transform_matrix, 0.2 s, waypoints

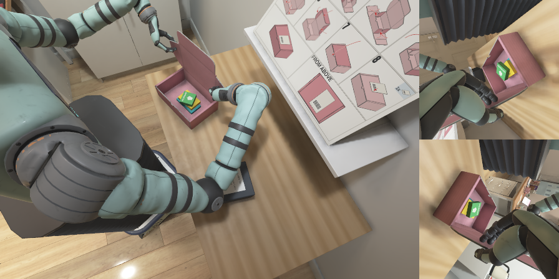R 486 -143 914, 62 48 -62, -71 67 -19, 15, tips 13 22 105, 18 46 106, 3 54 106. L 497 136 914, 58 -53 -62, 77 62 18, 15, tips 13 -23 105, 18 -48 105, 4 -53 105. Base. Camera 147 -422 1506, 27 27 -92, 72 -70 1
right matrix: -0.326 -0.713 0.621 0.486 -0.561 0.674 0.481 -0.143 -0.761 -0.191 -0.620 0.914; gripper: 0.015; thumb: 0.013 0.022 0.105; index: 0.018 0.046 0.106; middle: 0.003 0.054 0.106
left matrix: -0.284 0.767 0.576 0.497 0.581 0.615 -0.533 0.136 -0.763 0.183 -0.620 0.914; gripper: 0.015; thumb: 0.013 -0.023 0.105; index: 0.018 -0.048 0.105; middle: 0.004 -0.053 0.105
base: 0.000 0.000 0.000

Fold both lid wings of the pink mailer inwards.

right matrix: -0.414 -0.670 0.616 0.469 -0.520 0.729 0.444 -0.135 -0.747 -0.137 -0.650 0.915; gripper: 0.000; thumb: 0.014 0.042 0.098; index: 0.017 0.037 0.101; middle: 0.004 0.047 0.103
left matrix: -0.371 0.732 0.572 0.481 0.551 0.669 -0.499 0.130 -0.748 0.130 -0.651 0.915; gripper: 0.014; index: 0.018 -0.043 0.105; middle: 0.004 -0.055 0.105
base: 0.000 0.000 -0.001
